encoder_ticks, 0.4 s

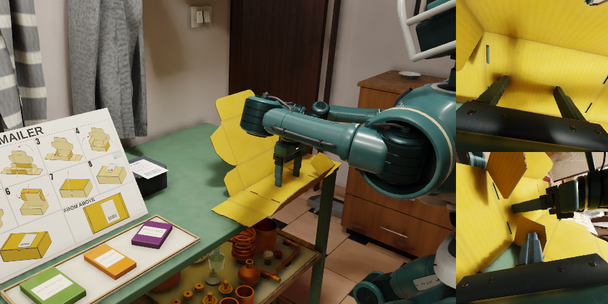R joints 54 43 -58 82 125 -66 15, 504 -103 822, -5 90 -43, -2 43 90, 0. L joints 94 11 -106 88 94 -75 77, 447 -10 775, 1 0 -100, 0 100 0, 88. Torso joints 266. Base. Camera -206 1023 1359, 61 -70 -38, -75 -66 2
2668,2543,1385,2982,3473,1298,2217,0,3121,2170,842,3053,3119,1197,2920,88,266,0,0,2048

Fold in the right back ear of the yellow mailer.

2657,2481,1366,2967,3435,1340,2229,0,3112,2168,835,3051,3115,1204,2921,88,265,0,0,2048
